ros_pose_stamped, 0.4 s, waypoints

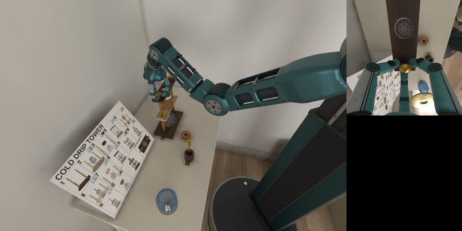R 417 -461 1014, -1 0 -100, -40 92 0, 25, tips 0 -21 153, 19 11 153, -17 10 154. Base. Camera 495 160 1474, -16 -70 -70, -96 28 -7
pose: {position: {x: 0.4167, y: -0.4614, z: 1.0143}, orientation: {x: 0.205, y: -0.979, z: 0.002, w: 0.003}}
gripper: {position: 0.0247}
thumb: {thumb_x: 0.0000, thumb_y: -0.0206, thumb_z: 0.1525}
index: {index_x: 0.0193, index_y: 0.0111, index_z: 0.1530}
middle: {middle_x: -0.0166, middle_y: 0.0096, middle_z: 0.1536}
base: {forward: 0.0000, left: 0.0000, turn_left: 0.000}

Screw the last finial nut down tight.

pose: {position: {x: 0.4166, y: -0.4615, z: 1.0136}, orientation: {x: -0.163, y: -0.987, z: -0.001, w: 0.002}}
gripper: {position: 0.0060}
thumb: {thumb_x: 0.0000, thumb_y: -0.0080, thumb_z: 0.1466}
index: {index_x: 0.0019, index_y: 0.0016, index_z: 0.1440}
middle: {middle_x: 0.0005, middle_y: -0.0003, middle_z: 0.1431}
